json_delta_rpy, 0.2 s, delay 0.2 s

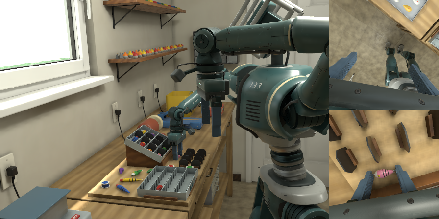R 321 -437 33, 0 0 -100, 49 87 0, 47. L 314 274 375, 0 0 -100, 0 -100 0, 110. Base. Camera 489 1078 603, -7 -97 -22, -100 9 -5

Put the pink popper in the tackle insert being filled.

{"right": {"position": {"x": 0.0, "y": -0.1, "z": 1.0}, "grip": 0.00}}
